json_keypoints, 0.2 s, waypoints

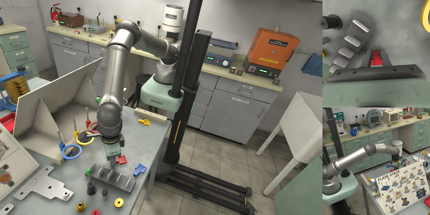R 48 634 20, 0 0 -100, 67 -74 0, 26. Base. Camera -189 986 591, 18 -79 -58, -94 -32 14
{"arm": {"points": [48.6, 633.5, 139.9, 32.7, 650.7, 19.9, 63.8, 616.7, 19.8]}, "base": [0.0, 0.0, 0.000]}

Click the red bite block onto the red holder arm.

{"arm": {"points": [48.5, 633.3, 136.7, 32.6, 650.7, 16.8, 63.7, 616.7, 16.6]}, "base": [-0.2, 0.0, 0.000]}
